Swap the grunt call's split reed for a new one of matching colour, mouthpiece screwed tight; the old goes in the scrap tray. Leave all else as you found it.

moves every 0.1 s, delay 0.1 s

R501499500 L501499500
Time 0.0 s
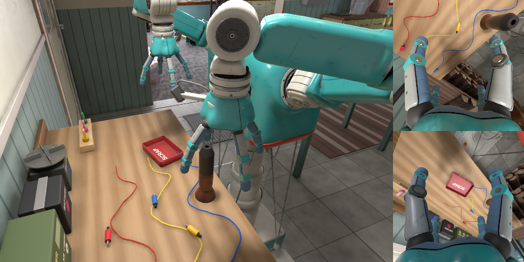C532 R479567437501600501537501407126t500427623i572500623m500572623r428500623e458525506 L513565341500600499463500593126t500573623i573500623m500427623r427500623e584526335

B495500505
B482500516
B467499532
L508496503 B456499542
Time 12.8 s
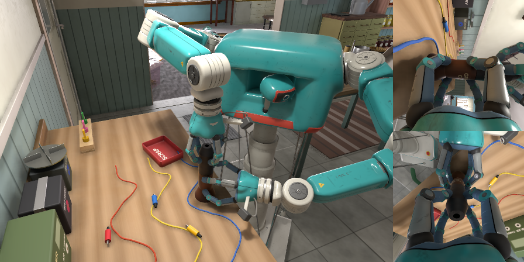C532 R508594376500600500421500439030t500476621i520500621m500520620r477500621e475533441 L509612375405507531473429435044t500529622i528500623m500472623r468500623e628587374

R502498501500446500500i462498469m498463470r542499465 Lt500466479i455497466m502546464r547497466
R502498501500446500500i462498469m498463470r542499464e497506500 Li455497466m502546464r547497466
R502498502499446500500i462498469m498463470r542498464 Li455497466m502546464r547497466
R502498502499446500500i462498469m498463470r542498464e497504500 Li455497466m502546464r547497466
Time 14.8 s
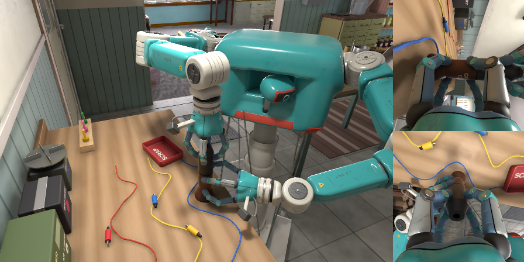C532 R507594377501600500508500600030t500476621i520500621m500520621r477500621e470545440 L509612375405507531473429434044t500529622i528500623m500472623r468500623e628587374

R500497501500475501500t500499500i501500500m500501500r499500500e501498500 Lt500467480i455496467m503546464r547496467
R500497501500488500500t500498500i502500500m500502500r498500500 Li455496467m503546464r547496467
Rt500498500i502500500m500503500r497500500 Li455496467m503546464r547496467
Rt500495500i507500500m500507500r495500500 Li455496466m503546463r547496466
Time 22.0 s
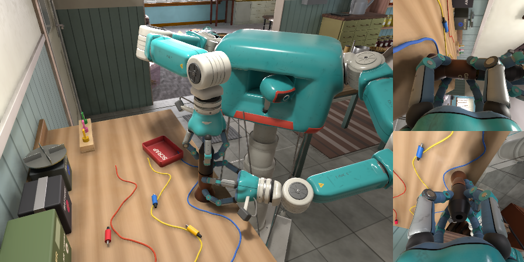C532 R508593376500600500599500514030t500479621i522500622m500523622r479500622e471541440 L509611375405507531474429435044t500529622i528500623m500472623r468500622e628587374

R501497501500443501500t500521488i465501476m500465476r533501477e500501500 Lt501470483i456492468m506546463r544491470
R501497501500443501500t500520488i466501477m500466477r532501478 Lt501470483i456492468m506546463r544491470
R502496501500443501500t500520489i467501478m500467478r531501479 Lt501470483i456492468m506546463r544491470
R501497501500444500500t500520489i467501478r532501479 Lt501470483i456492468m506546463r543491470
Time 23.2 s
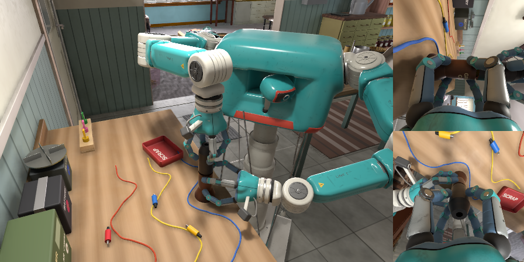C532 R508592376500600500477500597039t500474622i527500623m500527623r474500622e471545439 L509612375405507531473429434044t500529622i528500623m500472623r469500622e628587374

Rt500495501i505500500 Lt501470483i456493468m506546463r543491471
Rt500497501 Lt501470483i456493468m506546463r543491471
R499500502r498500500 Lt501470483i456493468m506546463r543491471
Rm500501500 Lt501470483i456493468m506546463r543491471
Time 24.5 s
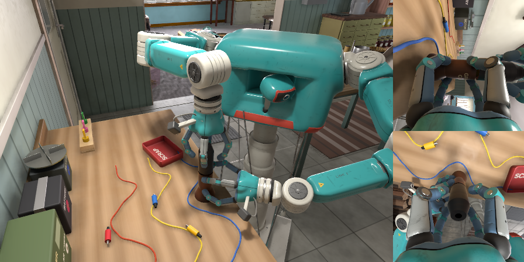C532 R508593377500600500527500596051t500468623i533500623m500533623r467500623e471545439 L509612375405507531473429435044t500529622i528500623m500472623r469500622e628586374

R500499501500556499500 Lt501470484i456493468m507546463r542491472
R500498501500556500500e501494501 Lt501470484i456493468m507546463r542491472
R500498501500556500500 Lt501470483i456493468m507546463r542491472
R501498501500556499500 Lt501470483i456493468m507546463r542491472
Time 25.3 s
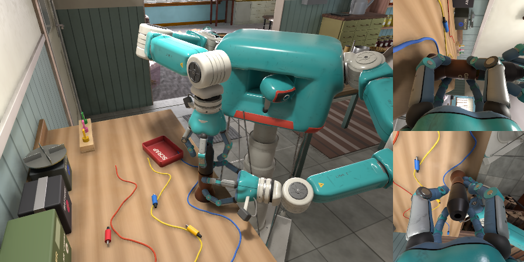C532 R508593377501600500594499466051t500468623i533500623m500533623r467500623e471540440 L509612375405507531473429434044t500529622i528500623m500472623r469500622e628587374

R500499501500556500500 Lt501470484i456493468m507546463r542491473
R501498501500556500500 Lt501470484i456493468m507546463r542491473
R501498501501556499500 Lt501470484i456493468m507546463r542491473
R500498500500556499500e503492501 Lt501470484i456493468m507546463r542491473
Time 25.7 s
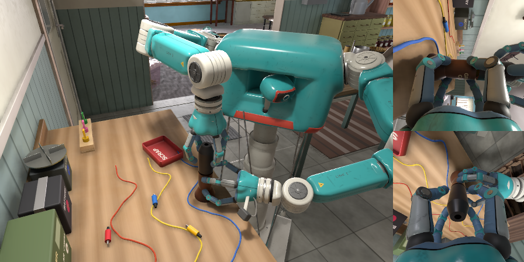C532 R508593377500600500539500408051t500468623i533500623m500533623r467500623e472538440 L509612375405507531473429434044t500529622i528500623m500472623r469500622e628587374

R500499501500556499500 Lt501470484i456493468m507546463r542491473
R501498501500556499500 Lt501470484i456493468m507546463r542491473
R500498501500556499500e502494501 Lt501470484i456493468m507546463r542491473
R501498501500556499500 Lt501470484i456493468m507546463r542491473
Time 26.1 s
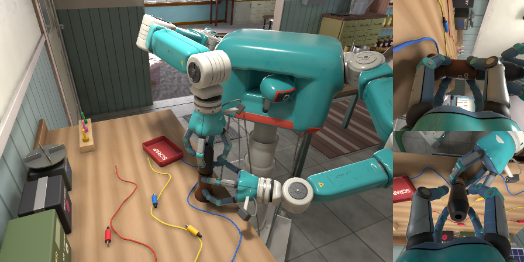C532 R508593377500600500459500409051t500468623i533500623m500533623r467500623e473536441 L509612375405507531473429434044t500529622i528500623m500472623r469500622e627587374

R501499501500556500500e504491502 Lt501470483i456493468m507546462r542491473
R500499501500556500500 Lt501470483i456493468m507546462r541491473
R501498501500556499500 Lt501470483i456493468m507546462r541490473
R500499501500556499500e504492501 Lt501470484i456493469m507546463r541490474
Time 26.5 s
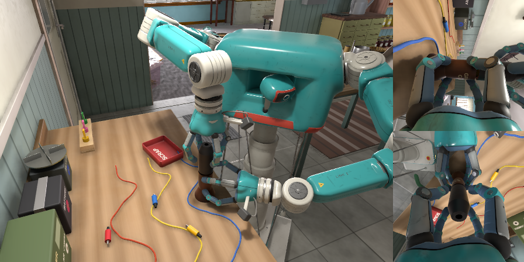C532 R508593377500600500405500469051t500468623i533500623m500533623r467500623e475532441 L509612375405507531473429434044t500529622i528500623m500472623r469500622e627587374

R500499501500556499500 Lt501470484i456493468m507546463r541490474
R501498501500556499500 Lt501470484i456493468m507546463r541490474
R500498501500551499500t500508500i492500500m500492500r508500500e506491501 Lt501470484i456493468m507546463r541490474
R500498501500542500500t500512500i488500500m500489500r512500500 Lt501470484i456493468m508546463r541490474
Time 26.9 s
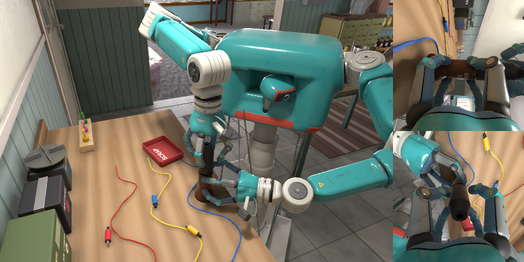C532 R508593377501600500412501548051t500468623i533500623m500532623r468500623e476529442 L509612375405507531473429434044t500529622i528500623m500472623r469500622e627587374

R501498500500529500500t500512500i488500500m500489500r512500500 Lt501470484i456493468m508546463r541490474
Rt500506500i491500500m500491500r509500500 Lt501470484i456493468m508546463r541490474
R500499501500503500500t500509496i485500494m500485494r514500494 Lt501470484i456493468m508546463r541490474
Rt500519488i471500481m500470482r528500482 Lt501470483i456493468m508546462r541490474
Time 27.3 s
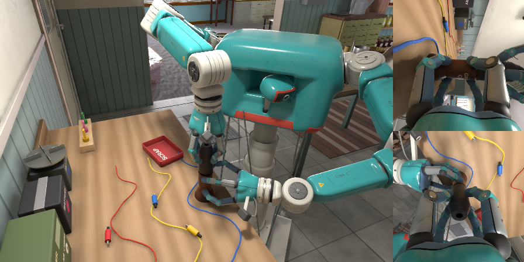C532 R508593376500600500433501575033t500478624i524500624m500525624r477500624e478526442 L509612375405507531473429434044t500529622i528500623m500472623r469500622e628587374

Rt500524484i465500475m500465476r533500476 Lt501470483i456493468m508546462r541490474
R501499501500495500500 Lt501470483i456493468m508546462r541490474
R501498501500485500500t500523486i467500478m500467478r531500479 Lt501470484i456493468m508546463r541490474
R501498501500471500500 Lt501470483i456493468m508546462r541490474
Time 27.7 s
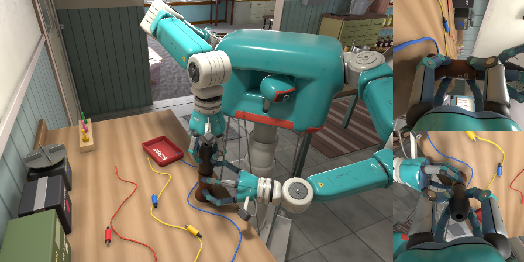C532 R508593377500600500429500571030t500479622i522500623m500523623r479500622e478527442 L509612375405507531473429435044t500529622i528500623m500472623r468500622e628587374

R500498501500457500500t500522487 Lt501470483i456493468m508546462r541490474
R500497502500448501500e495506500 Lt501470483i456493468m508546462r541490474
R500497502499444501500 Lt501470483i456493468m508546462r541490474
R501498502499443500500 Lt501470484i456493468m508546463r541490474
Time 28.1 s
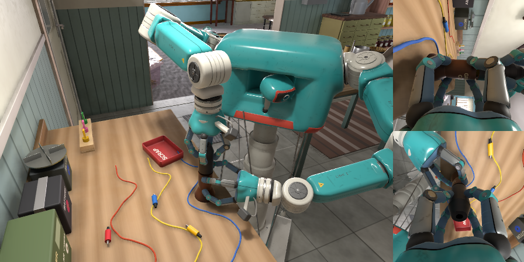C532 R508593377500600500401500514030t500479622i522500623m500523623r479500622e476530442 L509612375405507531473429435044t500529622i528500623m500472623r468500622e628587374

R500498501500443500500e496507499 Lt501470484i456493468m508546463r541490474
R500498501500443501500 Lt501470483i456493468m508546462r541490474
R500498501500444501500 Lt501470483i456493468m508546462r541490474
R500498502500444501500 Lt501470483i456493468m508546462r541490474
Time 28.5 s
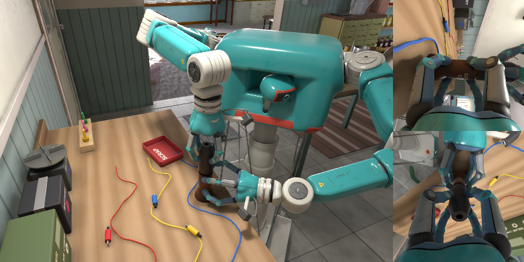C532 R508593377500600500424500436030t500479622i522500623m500523623r479500622e474533441 L509612375405507531473429435044t500529622i528500623m500472623r468500622e628586374

R500497501500443501500e498506499 Lt501470484i456493468m508546463r541490474
R500498501500443500500 Lt501470484i456493468m508546463r541490474
R500498501500443500500 Lt501470483i456493468m508546462r541490474
R500497501500444501500m501467477e499505499 Lt501470483i456493468m508546462r541490474
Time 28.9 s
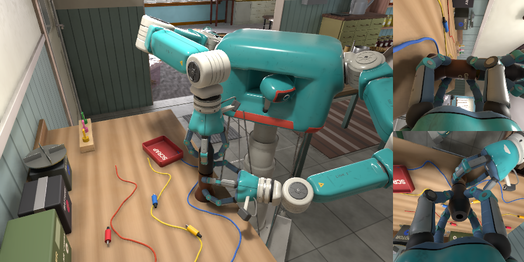C532 R508593377501600500496500400030t500479622i522500623m500523623r479500622e472536441 L509612375405507531473429435044t500529622i528500623m500472623r468500622e628587374

R500498501500444501500 Lt501470484i456493468m508546463r541490474
R501498500499443501500 Lt501470484i456493468m508546463r541490474
R500497500499443501500e499504499 Lt501470484i456493468m508546463r541490474
R500497501500443501500 Lt501470483i456493468m508546462r541490474
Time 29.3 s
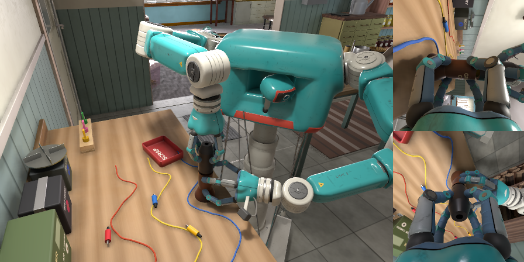C532 R508593377500600500571499430030t500479622i522500623m500523622r479500622e471539440 L509612375405507531473429435044t500529622i528500623m500472623r468500622e628587374

R501498501500443501500m501467477 Lt501470483i456493468m508546462r541490474
R501498500500444500500t500525484i463500473m501463473r535500475e500504499 Lt501470484i456493468m508546463r541490474
R500498500500444500500t500524485i464500474m501464474r534500476 Lt501470484i456493468m508546463r541490474
R501497501499443501500t500522487i467500477m501467477r531500479 Lt501470483i456493468m508546462r541490474
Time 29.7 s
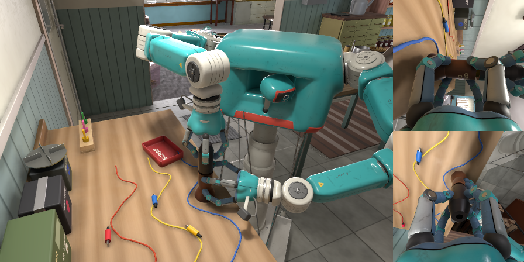C532 R508593376501600500600499505030t500479622i522500622m500523622r479500622e471541440 L509612375405507531473429435044t500529622i528500623m500472623r468500622e628586374

R501497501499443501500m501467477 Lt501470483i456493468m508546462r541490474
R501497501500443501500i467500478m501467477e500503500 Lt501470484i456493468m508546463r541490474
R501496501500443501500t500525484i463500473m501463473r535500475 Lt501470484i456493468m508546463r541490474
R501496501500443501500t500528481i460500468m501460468r538500470 Lt501470484i456493468m508546462r541490474
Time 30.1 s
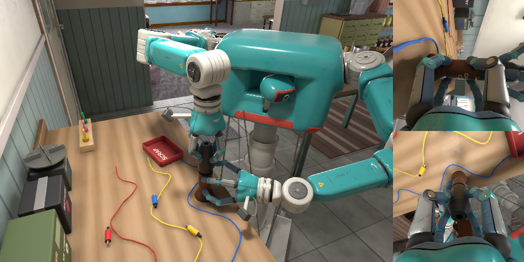C532 R508592376500600500563500578030t500479622i522500622m500523622r479500622e471543439 L509612375405507531473429435044t500529622i528500623m500472623r468500622e628586374

R501496501500444500500t500530478i458500463m501458463r541500465e500502500 Lt501470483i456493468m508546462r541490474
R501496501499450500500m501458463e500500499 Lt501470483i456493468m508546462r541490474
R501495501499460500500m501458463e499499501 Lt501470484i456493468m508546462r541490474
R501495501500474500500m501458463e500502500 Lt501470484i456493468m508546462r541490474
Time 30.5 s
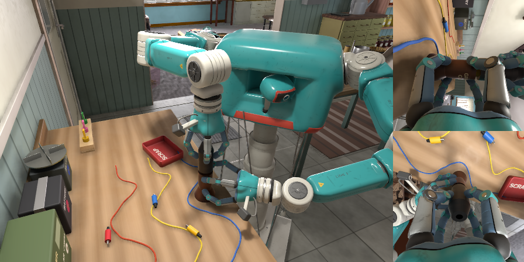C532 R508592376500600500492500600029t500480622i522500622m500523622r479500622e471544439 L509611375405507531473429435044t500529622i528500623m500472623r468500622e628586374

R500496501500489500500e500501500 Lt501470484i456493468m508546462r541490474
Lt501470483i456493468m508546462r541490474
Lt501470483i456493468m508546462r541490474
Lt501470484i456493468m508546462r541490474
R501499501 Lt501470484i456493468m508546462r541490474
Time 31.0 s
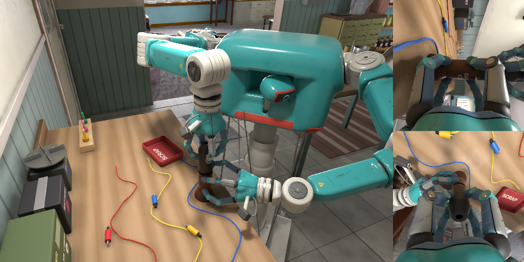C532 R508592376501600500476500597029t500480622i522500622m500523622r479500622e471545439 L509611375405507531473429435044t500529622i528500623m500472623r468500622e628586374

Lt501470484i456493468m508546462r541490474
R500498501 Lt501470484i456493468m508546462r541490474
Lt501470484i456493468m508546462r541490474
R500498501 Lt501470484i456493468m508546462r541490474
Lt501470484i456493468m508546462r541490474
Lt501470484i456493468m508546462r541490474
Lt501470484i456493468m508546462r541490474
Lt501470484i456493468m508546462r541490474
Lt501470484i456493468m508546462r541490474
Lt501470484i456493468m508546462r541490474
Lt501470484i456493468m508546462r541490474
Lt501470484i456493468m508546462r541490474
Rt500519489i470500482m501470481r529500482 Lt501470484i456493468m508546462r541490474
R501497501500501500500t500504499i494500498m500494498r506500498 Lt501470484i456493468m508546462r541490474
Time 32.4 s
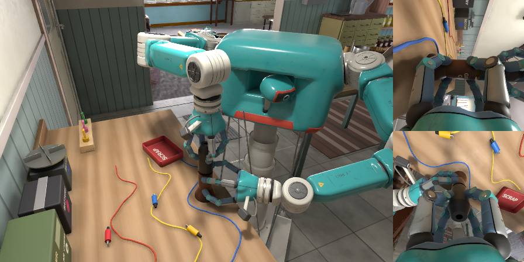C532 R508593376501600500476500597029t500480622i522500622m500523622r479500622e471545439 L509612375405507531473429435044t500529622i528500623m500472623r468500622e628586374

R501496502500503500500t500499500i501500500m500501500r499500500 Lt501470484i456493468m508546462r541490474
R500497502500503500500t500498500i502500500m500502500r498500500 Lt501470484i456493468m508546462r541490474
R500498501500505500500t500497500i502500500m500503500r497500500 Lt501470484i456493468m508546462r541490474
R500499501500509500500t500494500i505500500m500505500r494500500 Lt501470484i456493468m508546462r541490474
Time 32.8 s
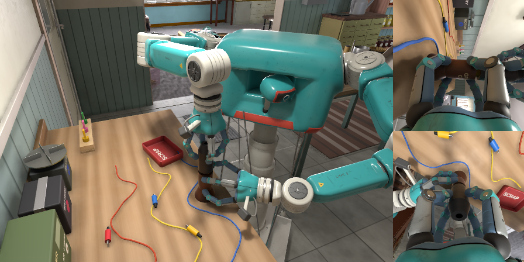C532 R508592377501600500480500598035t500476622i525500623m500525623r476500623e471545439 L509612375405507531473429435044t500529622i528500623m500472623r468500622e628587374

R501499501500519500500t500491500i507500500m500507500r491500500 Lt501470484i456493468m508546462r541490474
R501499501500536500500t500493500r493500500 Lt501470484i456493468m508546462r541490474
R501499501500550500500e500495502 Lt501470484i456493468m508546462r541490474
R500499501500555500500i502500500 Lt501470484i456493468m508546462r541490474
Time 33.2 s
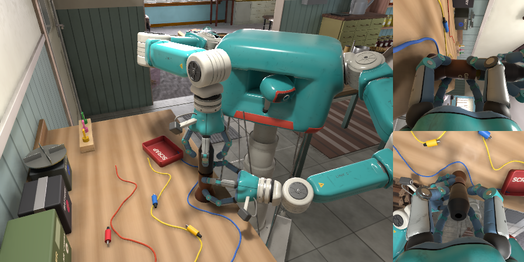C532 R508592377500600500519500598050t500468622i531500623m500532623r469500623e471545439 L509612375405507531473429434044t500529622i528500623m500472623r468500622e628587374

R500498501500556499500 Lt501470484i456493468m508546462r541490474
R500499501500557499500t500500501 Lt501470484i456493468m508546462r541490474
R500499501500557499500e501493501 Lt501470484i456493468m508546462r541490474
R500499501500557500500 Lt501470484i456493468m508546462r541490474
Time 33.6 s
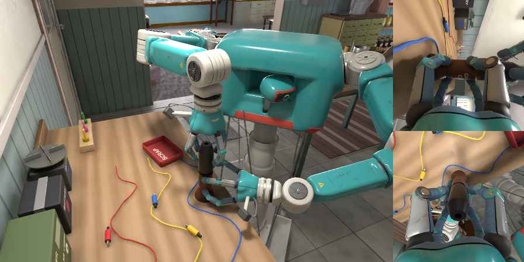C532 R508592377501600500585500552051t500468623i532500623m500533623r468500623e471543439 L509612375405507531473429434044t500529622i528500623m500472623r468500622e628587374

R500498501500556500500 Lt501470484i456493468m508546462r541490474
R501498501500556499500 Lt501470484i456493468m508546462r541490474
R501498501500557499500e501495501 Lt501470484i456493468m508546462r541490474
R500499501500557499500 Lt501470484i456493468m508546462r541490474
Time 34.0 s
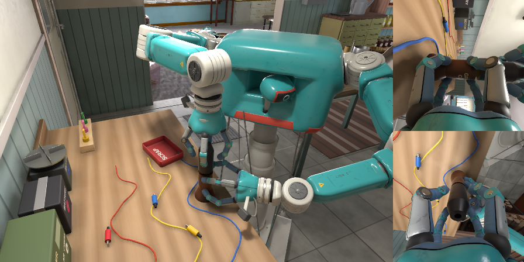C532 R508592377500600500596500472051t500468623i532500623m500533623r468500623e471541440 L509612375405507531473429434044t500529622i528500623m500472623r468500622e628587374

R500498501500556499500 Lt501470484i456493468m508546462r541490474
R500499501500556499500e502493501 Lt501470484i456493468m508546462r541490474
R500498501500556499500 Lt501470484i456493468m508546462r541490474
R501498501500557499500 Lt501470484i456493468m508546462r541490474
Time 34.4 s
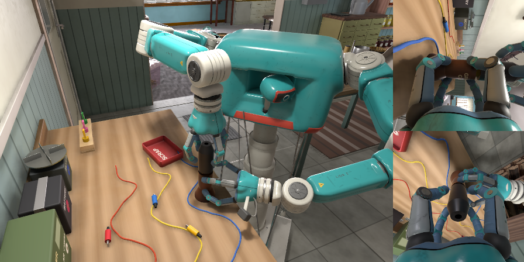C532 R508592377500600500544500410051t500468623i532500623m500533623r468500623e472538440 L509612375405507531473429434044t500529622i528500623m500472623r468500622e628587374

R501498501500557499500e503493500 Lt501470484i456493468m508546462r541490474
R501499501501556499500 Lt501470484i456493468m508546462r541490474
R500498501500556499500 Lt501470484i456493468m508546462r541490474
R500499501500556500500e503492502 Lt501470484i456493468m508546462r541490474
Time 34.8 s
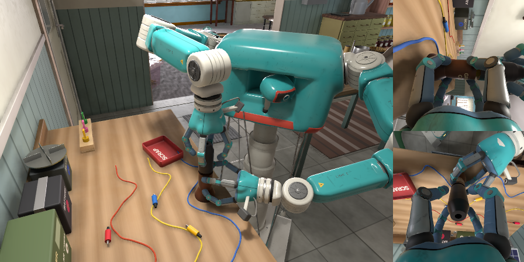C532 R508592377501600500464500407051t500468623i532500623m500533623r468500623e473536441 L509612375405507531473429434044t500529622i528500623m500472623r468500622e628587374

R500499501500556500500 Lt501470484i456493468m508546462r541490474
R501498501500557499500 Lt501470484i456493468m508546462r541490474
R501498501500557499500e504492501 Lt501470484i456493468m508546462r541490474
R500499501500556499500 Lt501470484i456493468m508546462r541490474
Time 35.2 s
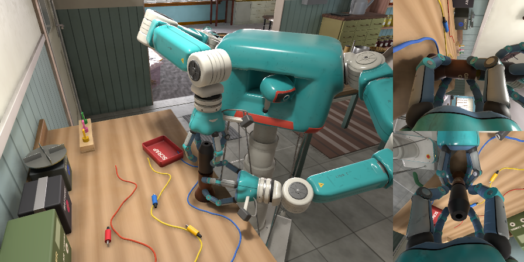C532 R508592377500600500407500464051t500468623i532500623m500533623r468500623e474533441 L509612375405507531473429434044t500529622i528500623m500472623r468500622e628587374

R501498500500556499500 Lt501470484i456493468m508546462r541490474
R500499501500557499500e506490501 Lt501470484i456493468m508546462r541490474
R500499501500553500500t500507500i494500500m500494500r506500500 Lt501470484i456493468m508546462r541490474
R501498501500544500500t500512500i488500500m500489500r511500500 Lt501470484i456493468m508546462r541490474
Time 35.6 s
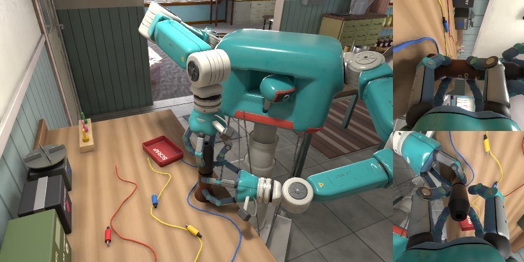C532 R508592377500600500411500545051t500468623i532500623m500532623r468500623e476529442 L509612375405507531473429434044t500529622i528500623m500472623r468500622e628587374

R501498501500531499500t500513499m500489500r511500500 Lt501470484i456493468m508546462r541490474
R500499501500516500500t500506500i489500500m500489500r511500500 Lt501470484i456493468m508546462r541490474
R500499501500505500500t500500499i501500500m500501500r505500500 Lt501470484i456493468m508546462r541490474
Rt500512495i484500493m500485493r514500494 Lt501470484i456493468m508546462r541490474
